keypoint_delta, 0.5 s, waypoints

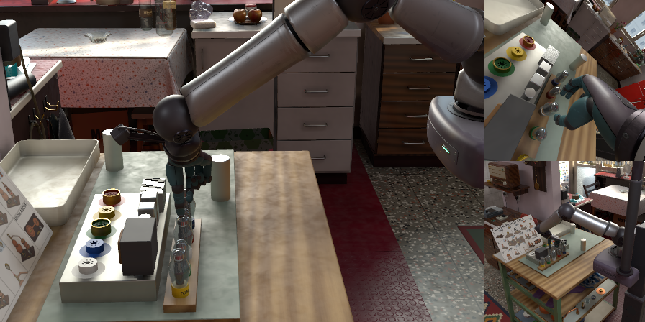R -117 555 1122, 0 100 0, 5 0 100, 43, tips 15 17 124, 23 76 125, 6 76 125, -10 40 66, -22 39 60. Base. Camera 703, 0 39 92, 100 1 0

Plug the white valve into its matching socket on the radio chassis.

R497508498498499496505499504t500500500i500500500m500500500r500500500l500500500 B500500500
